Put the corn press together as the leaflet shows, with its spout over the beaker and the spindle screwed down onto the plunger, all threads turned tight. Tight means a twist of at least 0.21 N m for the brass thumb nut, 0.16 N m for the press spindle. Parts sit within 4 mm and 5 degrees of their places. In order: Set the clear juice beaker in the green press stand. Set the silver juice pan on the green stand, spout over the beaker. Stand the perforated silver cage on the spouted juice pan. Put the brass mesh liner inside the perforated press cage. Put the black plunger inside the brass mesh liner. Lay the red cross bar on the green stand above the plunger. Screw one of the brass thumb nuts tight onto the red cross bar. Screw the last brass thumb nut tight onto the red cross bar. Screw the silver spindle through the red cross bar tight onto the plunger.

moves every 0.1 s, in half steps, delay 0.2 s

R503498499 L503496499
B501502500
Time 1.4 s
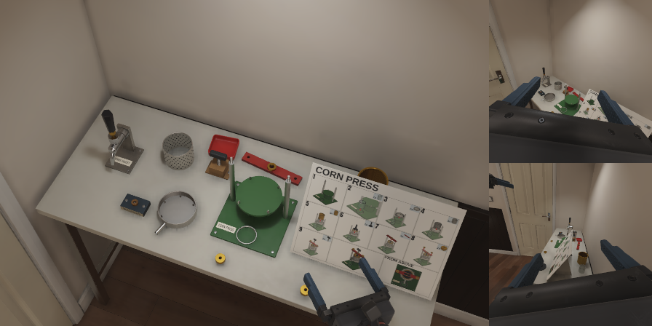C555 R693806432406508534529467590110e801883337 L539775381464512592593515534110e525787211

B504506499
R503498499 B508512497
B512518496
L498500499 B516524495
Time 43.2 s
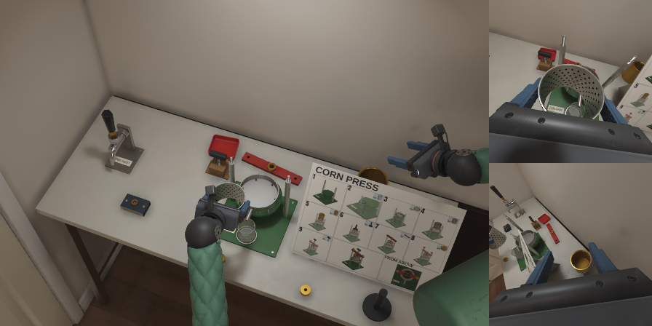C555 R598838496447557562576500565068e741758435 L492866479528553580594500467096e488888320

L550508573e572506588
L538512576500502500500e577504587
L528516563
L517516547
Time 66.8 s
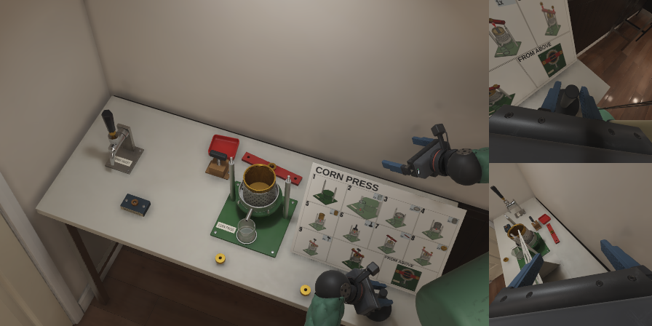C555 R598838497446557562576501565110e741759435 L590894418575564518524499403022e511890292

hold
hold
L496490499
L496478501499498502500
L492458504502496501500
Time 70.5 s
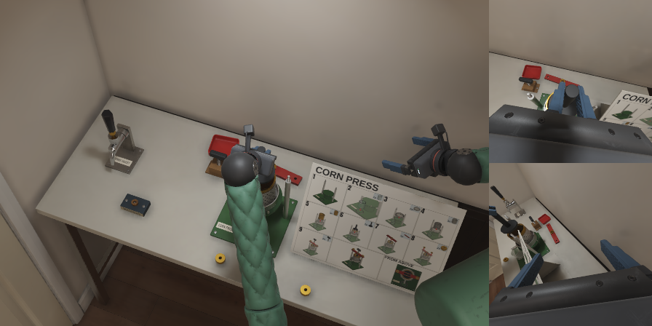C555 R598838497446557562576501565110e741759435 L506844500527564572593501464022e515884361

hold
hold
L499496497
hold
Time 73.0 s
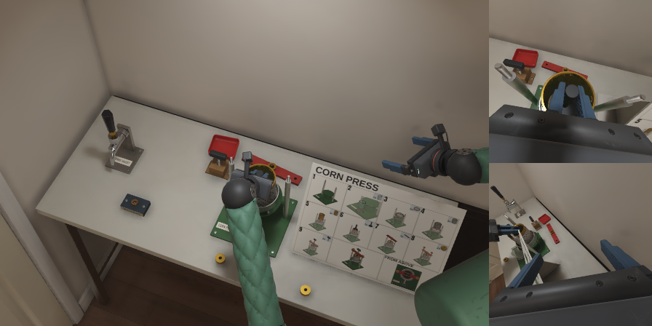C555 R598838496446557562576501565110e741759435 L506871500528564572593500464022e518888348

hold
hold
hold
L499498497500500500513
hold
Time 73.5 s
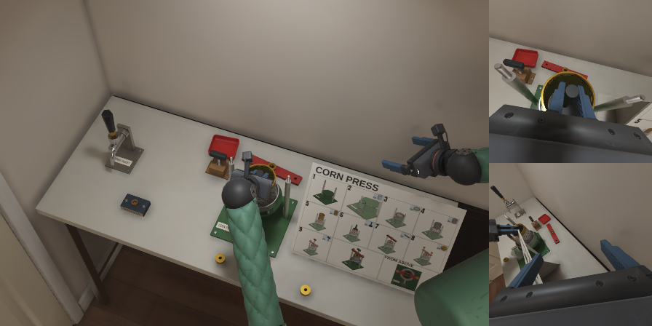C555 R598838497446557562576501565110e741759435 L506871500528564572593500464022e518888349

hold
hold
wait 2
R487500502499498497496 L496492492
R471504509499496497489 L495486485
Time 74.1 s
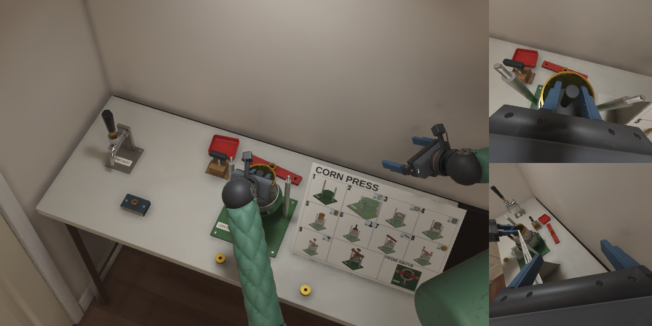C555 R598838497446557562576501565110e741759435 L506872500528564571593500464035e518888349

R451510518497496497500 L489476477
R434518525496494494491 L485464471
R415524535495492492500 L476450472
R403526539495490492492 L467442480501500498500
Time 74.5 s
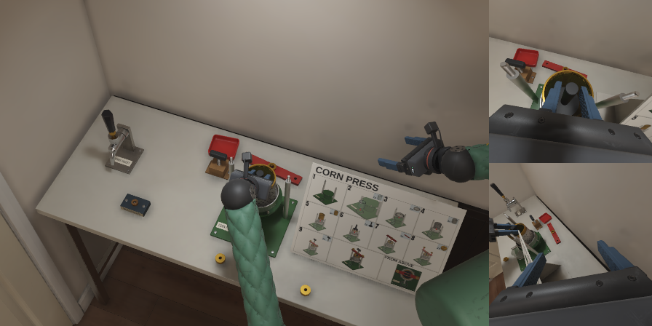C555 R591840500446559559574500567092e732758443 L505868497528564571593500464035e517888347

R400526540495490492500 L454436498503500499500e463486538
R400528542495490492493 L446430514503500499500e453480553
R402528541493490491500 L437430528503500499500e448472566
R400528540493490491492 L431428539503500499500
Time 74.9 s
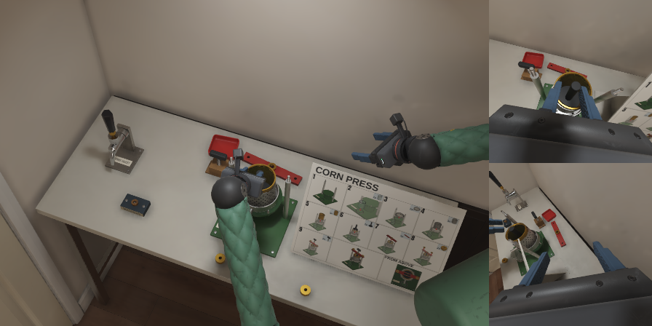C555 R570847510446566552569499573076e711755459 L496855496528563572593499464035e511886353

R400526540495490490500 L427432544503500499500
R401528538495490490492 L422440544504498499500
R403528539495490492500 L419452547
R405530538495490492500 L414466550503498499500
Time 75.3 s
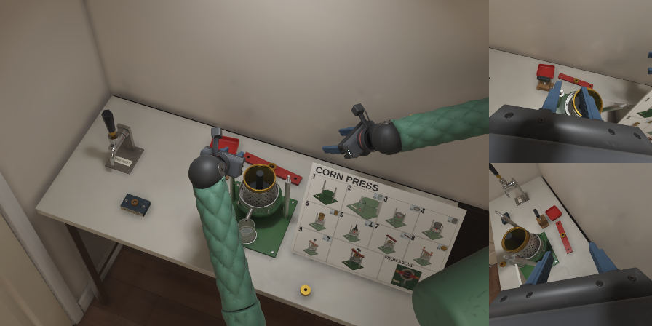C555 R549854519447572545563498578060e684749470 L481842506528562573594499465035e501879366

R417542534495490492500e359490525 L413480551503500499500e446458555
R426556528493490491500e380528520 L410490555504500499500e446458550
R441576521493490491500e405566515 L406494555504498499500e446454550
R454590515494488494497e418586509 L409496556e471468534
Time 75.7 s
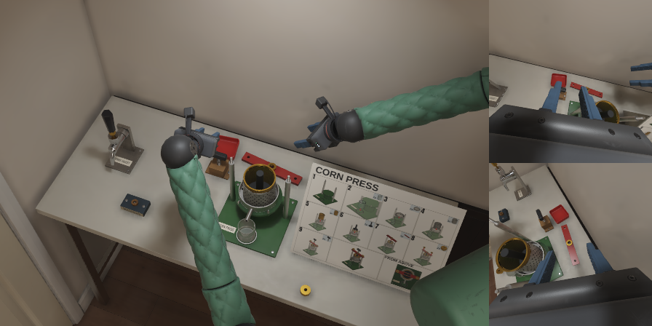C555 R533861526448576539558498582060e660748476 L466838515529561574594499465035e490871377

R465598513496490494500e422586504 L414494556503498499500e453448553
R471604509496490494500e410578501 L413494558502500501500
R474594508496494494500e414566496 L407492558504500501500
R476580506497496497500e437576492 L408496554
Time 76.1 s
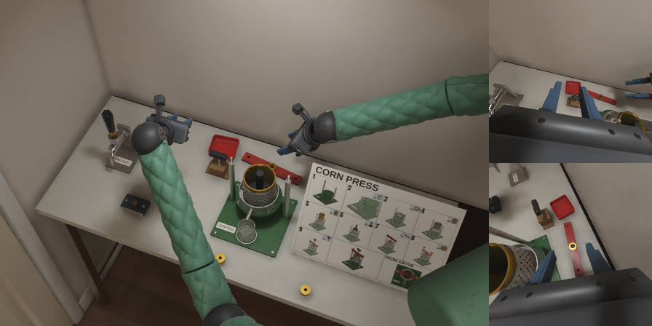C555 R523881531449580531551499586057e646763477 L446838528529559576594499466035e480862386

R484556503e467584490 L419496547503498499500
R494536498e482570491 L434494540
R503514499 L457494531
R504502495 L474494520
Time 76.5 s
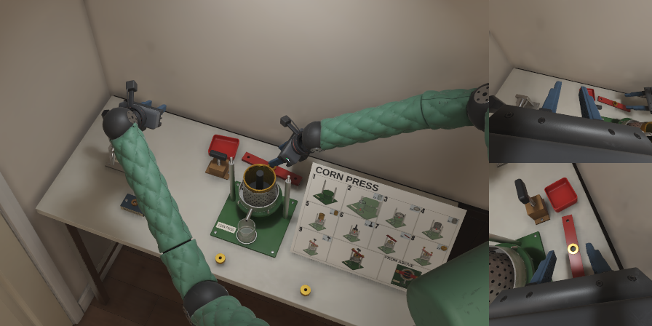C555 R517897533450582527548500587057e639775476 L426838540529557577594499466035e471851395

L487494508
hold
hold
hold
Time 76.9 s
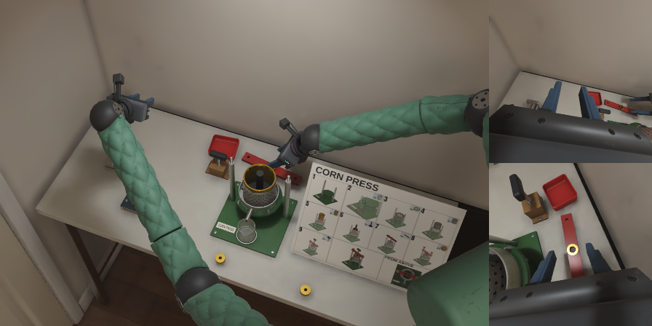C555 R517898533450582528549500587057e639775476 L423838543529557577594499466035e469848397

hold
hold
L504496499
L509494499
hold
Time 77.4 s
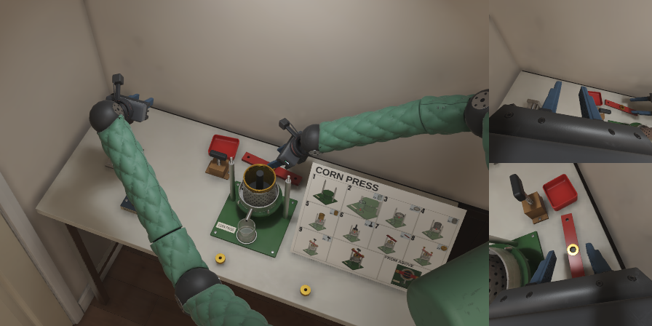C555 R517898533450582528549500587057e639776476 L423838543528557577594499466035e469848397

hold
L503496499
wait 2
R502502494
R501510496500498500495
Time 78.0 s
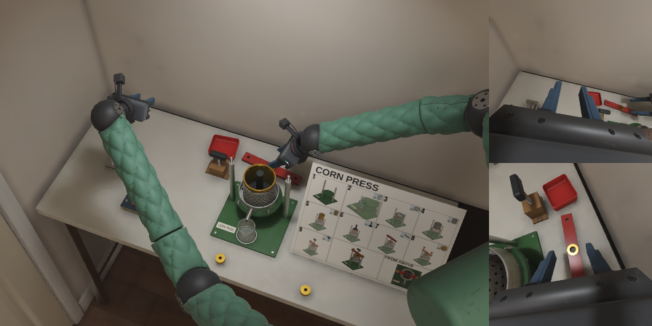C555 R517898533450582528549500587057e639776476 L423838543528557577594499466035e469848397

R499524497
R494534500500500500491
R492542499
R491544501
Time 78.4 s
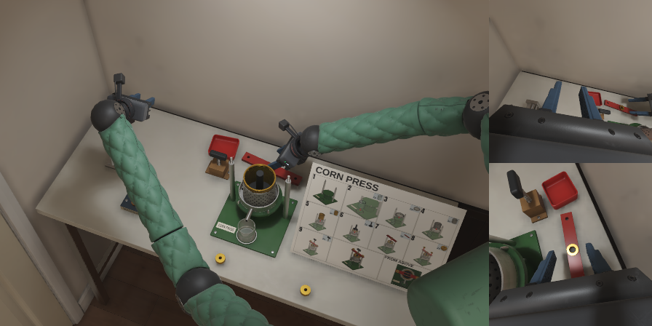C555 R516903534450582527548500588048e636780475 L423838543528557577594499466035e469848397

R494538500
R495530496
R497516497
R499508496503500499497
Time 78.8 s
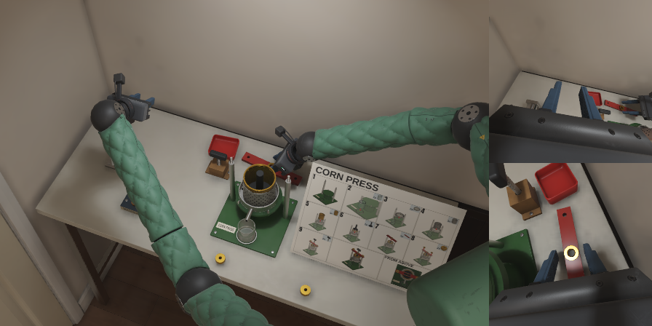C555 R514911535450582527548501588048e632787473 L423838543528557577594499466035e469848397

R501500496
hold
hold
hold
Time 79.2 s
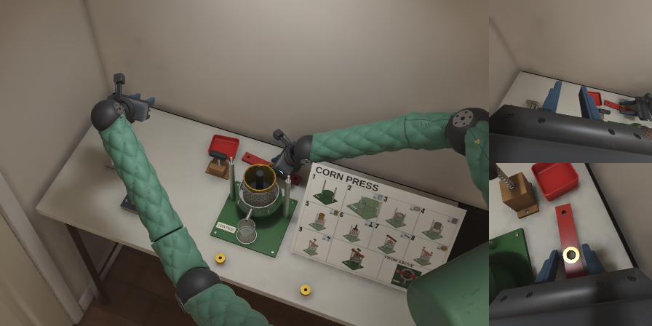C555 R514913535450582527548500588045e631789473 L423838543528557577594499466035e470848397

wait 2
R502494494500500500473
hold
R505496493
R505496493
hold
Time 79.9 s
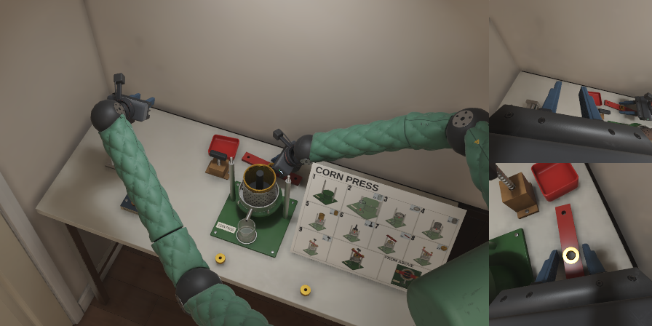C555 R514913535450582527548500588032e631789473 L423838543528557577594499466035e469848397

hold
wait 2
R502486494
R503476492
R501454492e502488501
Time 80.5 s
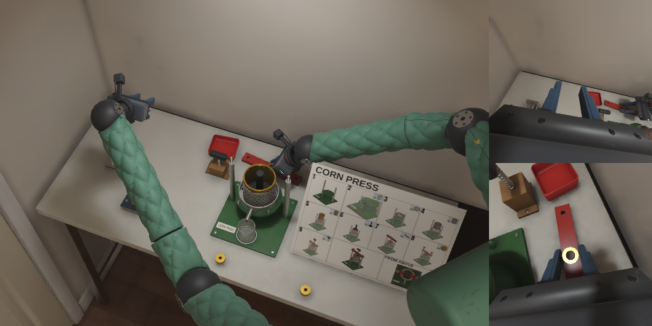C555 R514913535450582527548500588032e631789473 L423838543528557577594499466035e469848397

R502434488e504472506
R500410483499498502500e509456510
R497396478499496502500e516450510
R496388477502494501500e514444509
